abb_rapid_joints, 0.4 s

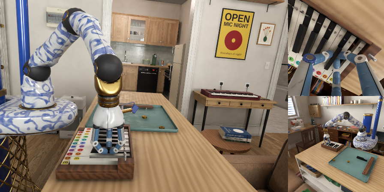R joints 35 46 -26 80 27 64 22, 415 -396 917, 4 12 -99, 0 -99 -12, 12, tips 0 -17 146, 10 8 145, -10 8 144. Torso joints 529. Base. Camera 431 -933 1209, 14 97 -22, 99 -13 8
MoveAbsJ [34.8,46.2,-26.0,79.9,27.1,64.3,22.2], vmax, fine, tool0;
g_MoveTo 12.4;
Set_thumb [0.0,-17.0,146.5];
Set_index [10.4,7.7,144.7];
Set_middle [-10.0,7.6,144.3];
Set_torso [528.5];
Set_base [0.0,0.0,0.0];

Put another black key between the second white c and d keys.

g_MoveTo 26.2;
Set_thumb [0.0,-19.8,146.6];
Set_index [18.8,10.6,146.7];
Set_middle [-19.5,10.3,147.2];
Set_base [0.0,0.1,0.0];
